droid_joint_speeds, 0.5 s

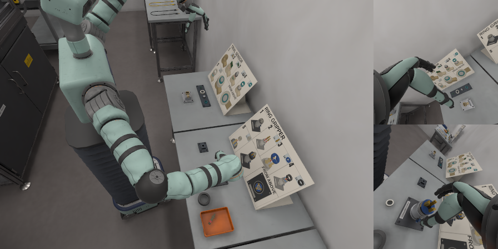R joints 22 85 -42 88 144 -64 -56, 385 -436 168, -5 2 -100, 48 88 0, 68, tips 13 -1 104, 18 80 105, 4 79 105. L joints 123 48 -84 93 121 -98 102, 476 39 545, 0 0 -100, -100 0 0, 81, tips 13 10 103, 18 -89 104, 3 -90 105. Torso joints 416. Base. Camera 88 -750 960, 26 57 -78, 92 -39 2

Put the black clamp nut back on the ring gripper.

[-0.75, 0.20, 0.24, 0.11, 0.19, 0.61, -0.51, 0.16, 0.000, 0.000, 0.000, 0.000, 0.000, 0.000, 0.000, 0.000, 0.000, 0.01, 0.00, 0.00, -0.02, 0.02, -0.01, -0.02, 0.00, 0.000, 0.000, 0.000, 0.000, 0.000, 0.000, 0.000, 0.000, 0.000, -0.008, 0.000, 0.000, 0.000]
